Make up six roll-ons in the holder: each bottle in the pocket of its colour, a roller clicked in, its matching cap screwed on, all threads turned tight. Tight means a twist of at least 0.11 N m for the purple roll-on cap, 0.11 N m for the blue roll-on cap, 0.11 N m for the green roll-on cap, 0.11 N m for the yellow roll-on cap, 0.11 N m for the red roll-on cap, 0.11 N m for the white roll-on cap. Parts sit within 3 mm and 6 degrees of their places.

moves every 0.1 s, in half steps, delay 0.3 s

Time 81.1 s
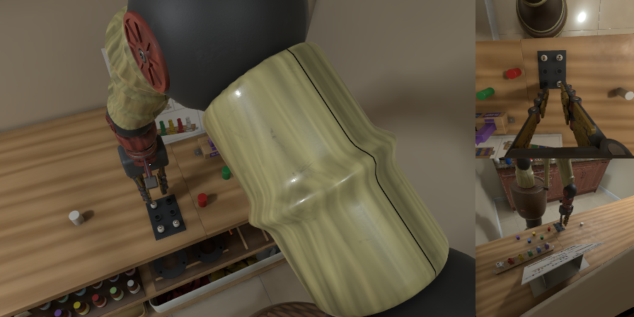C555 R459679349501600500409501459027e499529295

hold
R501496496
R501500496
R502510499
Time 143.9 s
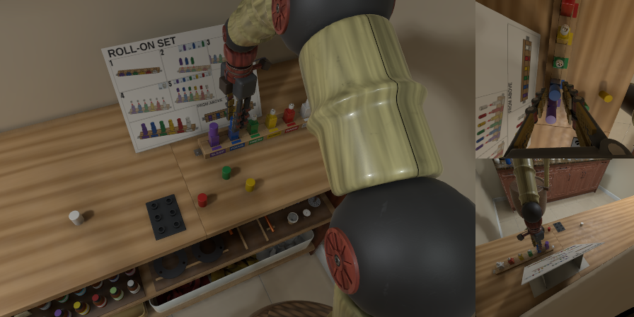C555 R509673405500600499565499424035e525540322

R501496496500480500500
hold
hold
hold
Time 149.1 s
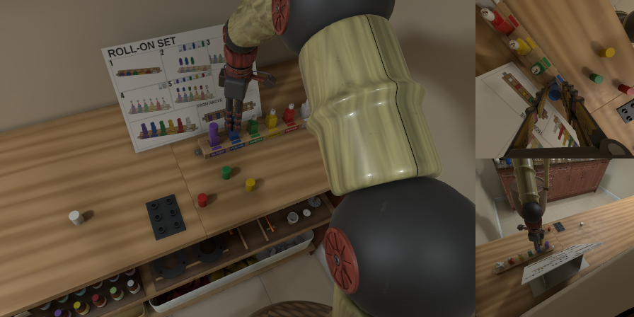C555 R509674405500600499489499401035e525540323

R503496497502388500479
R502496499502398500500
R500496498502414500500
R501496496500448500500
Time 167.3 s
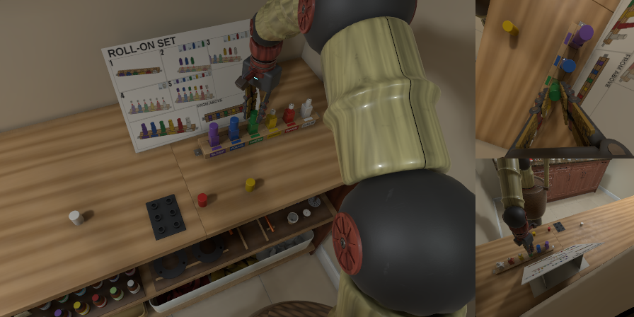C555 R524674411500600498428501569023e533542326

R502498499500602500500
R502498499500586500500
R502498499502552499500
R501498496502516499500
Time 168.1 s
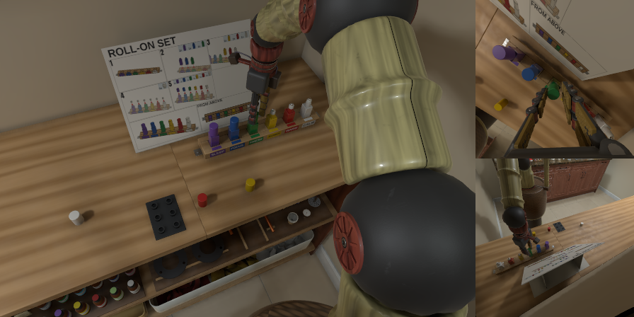C555 R524674412500600499540501592035e533542326

R503496497500388500500
R501496496500386500500
R500496498500386500500
R500496498502386500500
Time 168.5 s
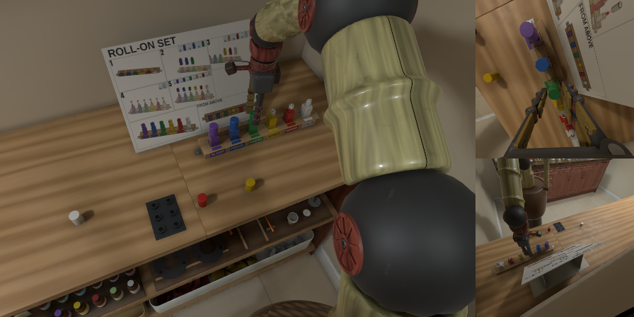C555 R524674411500600500481500598035e533542326

R500496498502386500500
R503496497500386500500
R503496497500386500500
R500496498500386500500
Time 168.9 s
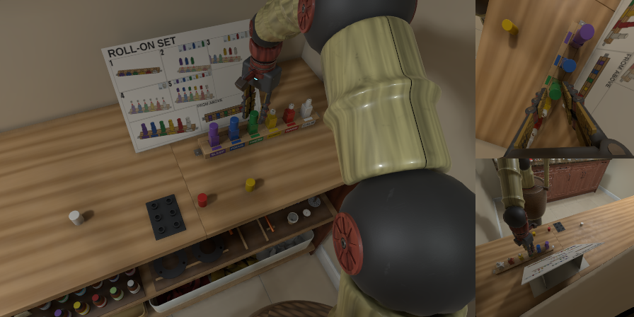C555 R524674411500600499415500553035e533542326

R501496496502386500500
R501496496502388500500
R501496496500388500500
R500496498500386500500
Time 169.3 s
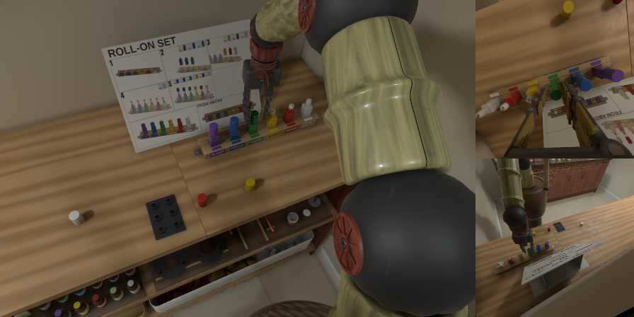C555 R524674411500600499403500475035e533542326

R500496498502386500500
R503496497502386500500
R503496497502386500500
R501496496500386500500
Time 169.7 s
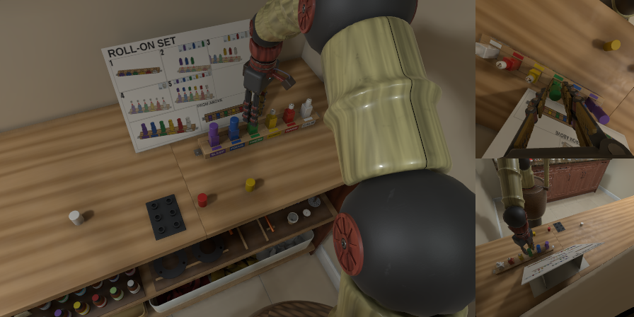C555 R524674411500600499452499412035e533542326

R500496498500386500500
R500496498502388500480
R500496498502398500500
R501496496502414500500
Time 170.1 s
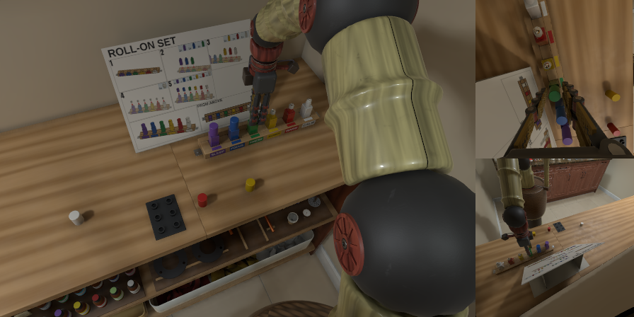C555 R524674411500600499531499405035e533542326

R501496496500448500500
R501496496500486500500
R500496498500530500500
R500496498500566500500
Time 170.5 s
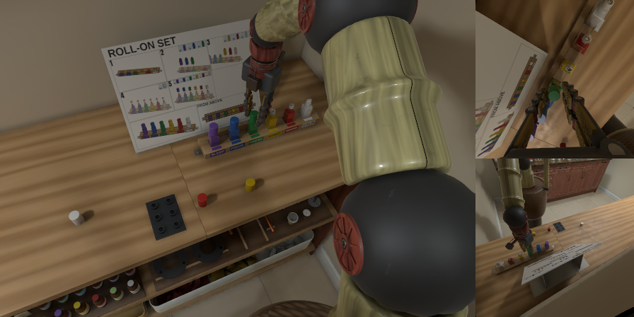C555 R524674411500600499586500449035e533542326

R503496497500594500500
R503496497500608500500
R503496497500614500500
R503496497498614500500
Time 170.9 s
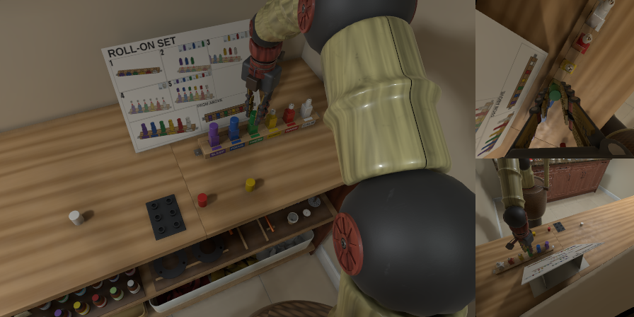C555 R524674411500600499578500438024e533542326

R501496496498614500500
R501496496498614500500
R501496496500614500500
R501496496500614500500
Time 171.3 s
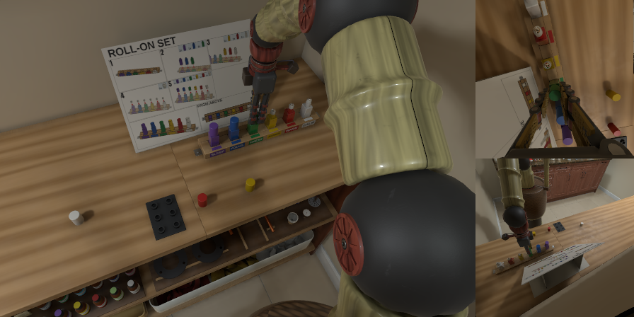C555 R524674411500600499511499401024e533542326

R500496498500614500500
R502496499498614500500
R502496499500614500500
R502496499500614500500
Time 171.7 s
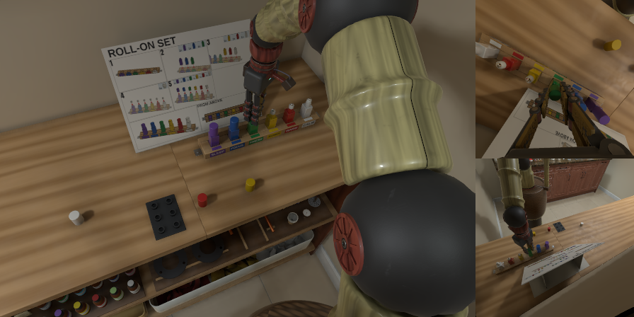C555 R524674411500600499435500424024e533542326

R500496498500614500500
R502496499500614500500
R502498499500614498500
R502498499500614498500
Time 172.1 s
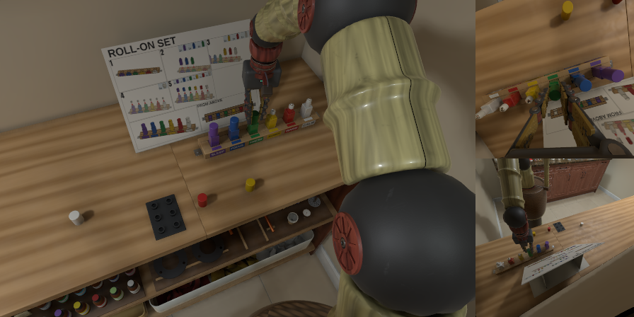C555 R524674411500600499400500495024e533542326

R502498499500614498500
R502498499502614500500
R501498496502614500500
R503498497500614500500
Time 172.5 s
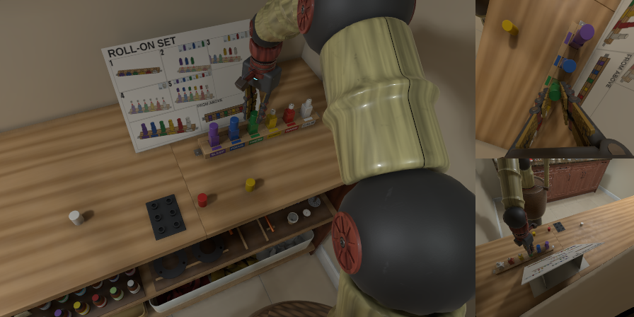C555 R524674411500600498428501569024e533543327

R500498498500606500500
R502498499500590500500
R503498497500556500500
hold
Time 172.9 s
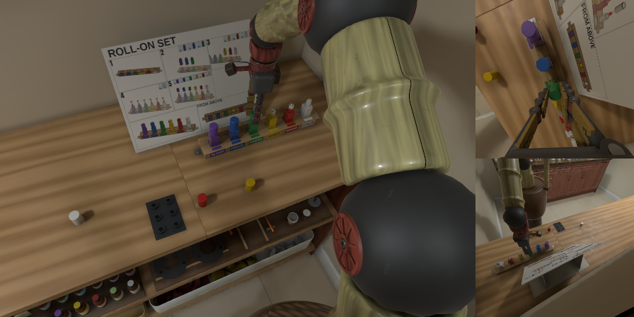C555 R524674411500600499489501599024e533542326

hold
hold
R502496499502502499515
hold
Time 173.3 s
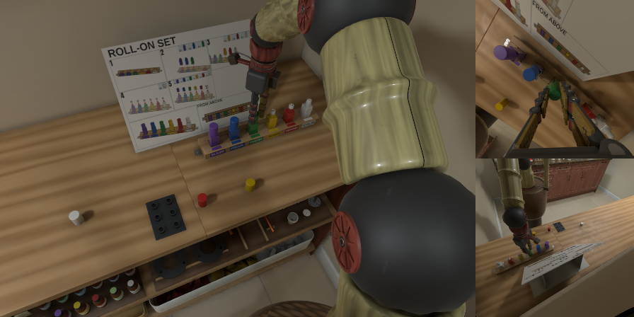C555 R524674411500600498540502592024e533543327

hold
hold
hold
R499496496
hold
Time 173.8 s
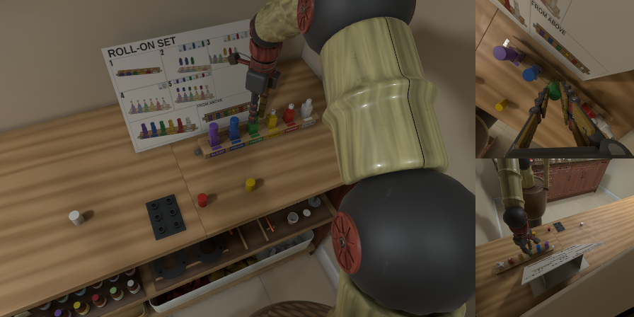C555 R524674411500600499541501591027e533542327

hold
hold
hold
R501482496500494500500
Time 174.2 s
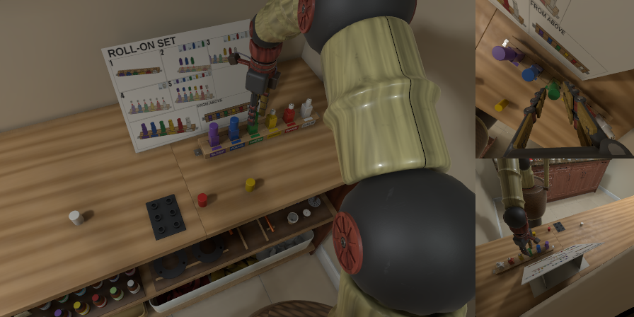C555 R524674411500600499541501591039e533542326

R501466494500484500500
R500440485502456500500
R500428469502426500500
R500442444500408500500
R500472421498402500500
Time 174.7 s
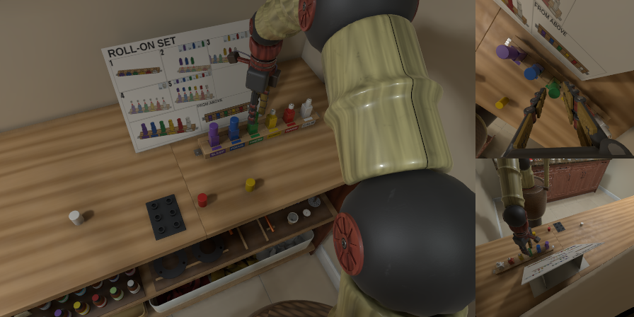C555 R524672411500600499536501593039e533541325

R497508408498398500500
R496528404500394500500
R496540402500392500500
R498538402498390500500
